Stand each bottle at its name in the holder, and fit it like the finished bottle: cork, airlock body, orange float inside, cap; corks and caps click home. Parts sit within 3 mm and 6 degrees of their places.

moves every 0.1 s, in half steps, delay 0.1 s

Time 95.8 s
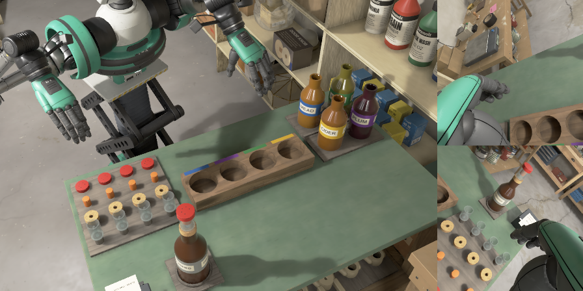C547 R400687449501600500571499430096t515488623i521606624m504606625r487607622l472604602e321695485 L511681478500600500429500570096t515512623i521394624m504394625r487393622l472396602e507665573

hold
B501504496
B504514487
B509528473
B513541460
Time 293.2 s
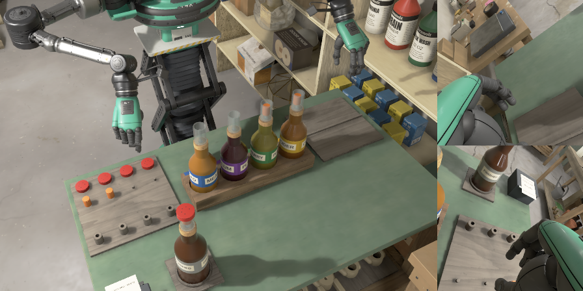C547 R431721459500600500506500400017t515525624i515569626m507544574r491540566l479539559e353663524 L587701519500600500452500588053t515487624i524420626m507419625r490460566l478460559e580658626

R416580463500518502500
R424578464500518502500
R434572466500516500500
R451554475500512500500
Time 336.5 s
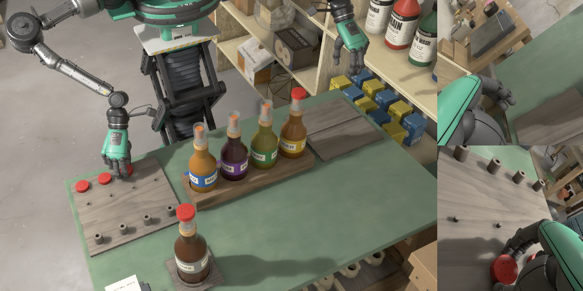C547 R418757471500600501489501401036t515520625i524570626m506571625r490540566l478539559e351669527 L587701519500600500452500588053t515487624i524420626m507419625r490460566l478460559e580657626

Ri499493498r500500497l501500497
Rt501514497i499491498m500493498r500500497
Rr500500497l500500498
Rr500500497l500500498
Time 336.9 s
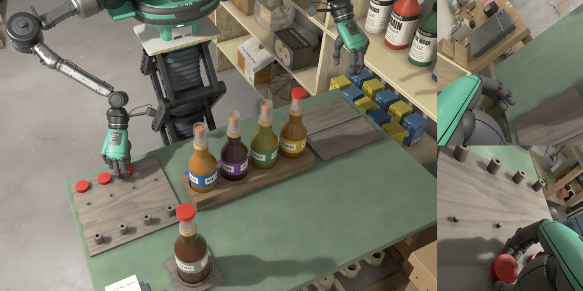C547 R417757471500600501489501401034t515522624i524570626m506571625r490540562l479539556e351669527 L587701519500600500452500588053t515487624i524420626m507419625r490460566l478460559e580657626

hold
R502494500t502514497r500501497l500501498
R506484500
R518466503500496500500r500501498l500501498
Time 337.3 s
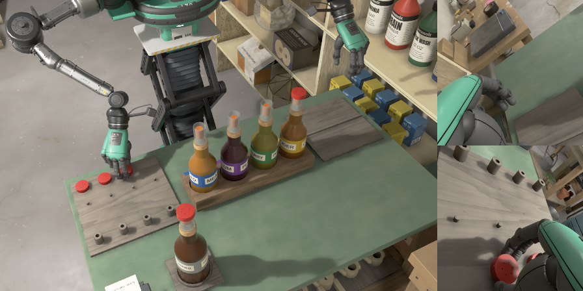C547 R418757471500600501489501401034t515521624i525570626m507571625r490541559l479540554e350669527 L587701519500600500452500588053t515487624i524420626m507419625r490460566l478460559e580657626

R534444506500492500500
R554426507500486500500r499501498l500501498
R570416508500484500500
R580414510500482500500
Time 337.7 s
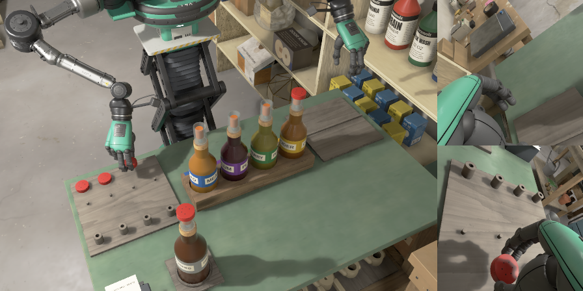C547 R425745472500600500496500400034t515521624i525570626m507571625r490542557l478541552e351667526 L587701519500600500452500588053t515487624i524420626m507419625r490460566l478460559e580657626

R584414510500482500500
R588416511500482500500t502514497r500501500
R590418511500484500500e550486455
R590420511500484500500
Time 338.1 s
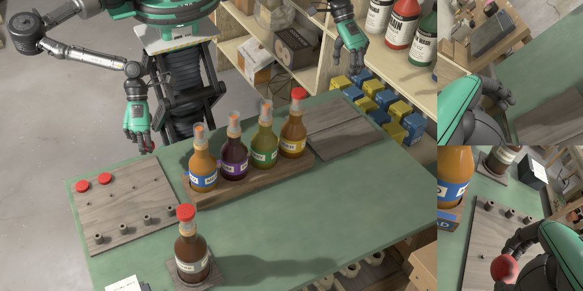C547 R442728474500600500508500400034t515521624i525570626m507571625r490542556l478542551e359666518 L587701519500600500452500588053t515487624i524420626m507419625r490460566l478460559e580657626

R590422509500484500500
R594424509500484500500
R596426509500484500500
R596428507500482498500e580476462
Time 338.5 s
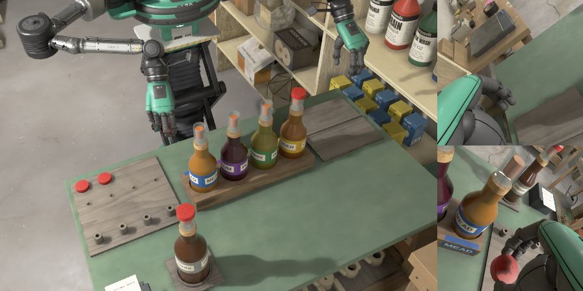C547 R458714476499600500518500402034t515521624i525570626m507571625r490542556l478542551e368663511 L587701519500600500452500588053t515487624i524420626m507419625r490460566l478460559e580657626

R598430505500482498500e582474466
R600432505500482498500e584472472
R602434505500482500500e587472477
R602436501500482500500
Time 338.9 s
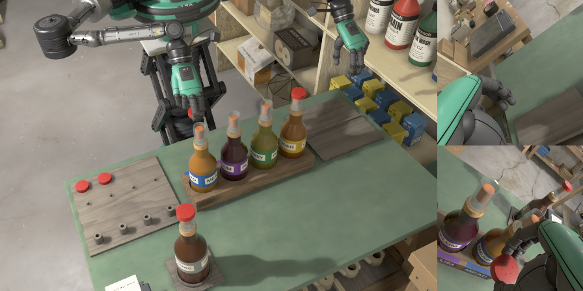C547 R477701477500600500530500404034t515521624i525570626m507571625r490542556l478542551e384659504 L587701519500600500452500588053t515487624i524420626m507419625r490460566l478460559e580657626

R602448499500482500500
R606448494500480498500
R611454490500478498500
R607464486500478498500
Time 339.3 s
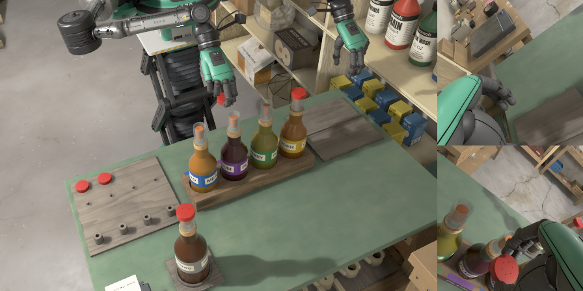C547 R498689476499600501542501409034t515521624i525570626m507571625r490542556l478542551e403654501 L587701519500600500452500588053t515487624i524420626m507419625r490460566l478460559e580657626

R601474481498476498500e585486513
R583488480498480498500 Le500500500
R557496483498486498500
R531506488498492500500
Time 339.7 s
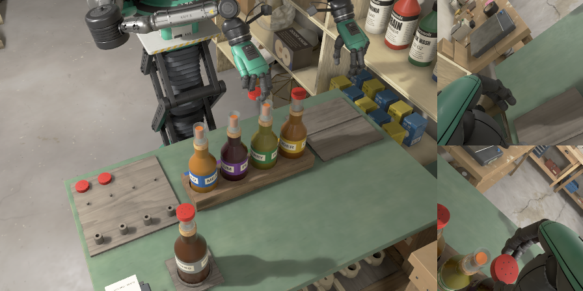C547 R520683473499600501556501417034t515521624i525570626m507571625r490542556l478542551e424652503 L587700519500600500452500588053t515487624i524420626m507419625r490460566l478460559e580657626

hold
hold
R496500500500500498500
R498500500
